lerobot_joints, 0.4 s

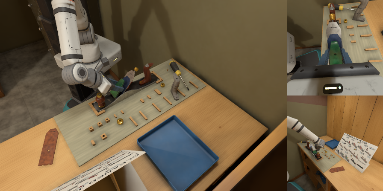R joints 43 23 112 42 74 42, 460 -176 898, 21 68 -71, 95 -30 0, 40. Torso joints 367. Camera 893 -594 1510, -38 54 -75, 81 58 1
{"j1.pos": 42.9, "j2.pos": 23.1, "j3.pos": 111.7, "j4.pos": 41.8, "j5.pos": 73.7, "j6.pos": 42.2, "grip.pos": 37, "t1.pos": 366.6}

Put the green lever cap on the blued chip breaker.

{"j1.pos": 41.7, "j2.pos": 23.6, "j3.pos": 112.9, "j4.pos": 42.8, "j5.pos": 71.9, "j6.pos": 41.5, "grip.pos": 31, "t1.pos": 366.7}
